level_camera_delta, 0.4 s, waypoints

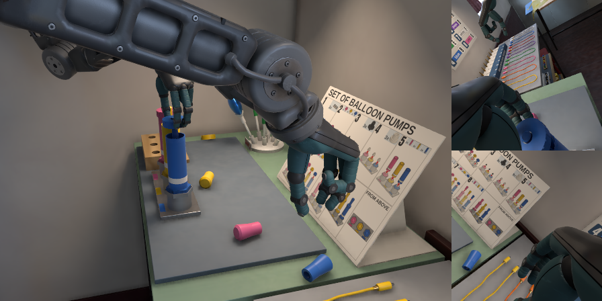R 119 275 473, -1 100 0, 85 1 52, 26, tips 15 26 125, 24 67 126, 6 68 125, -10 40 66. L -121 277 853, 0 100 -1, -57 1 82, 44, tips 15 -16 124, 24 -76 125, 6 -75 125, -10 -42 56. Base. Camera 1285, 0 38 92, 100 1 0

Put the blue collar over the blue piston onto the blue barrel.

R500500500500500500499t500500500i500500500m500500500r500500500 L500511500500500500485t502476496i499512498m500512497r500501501 B500500500
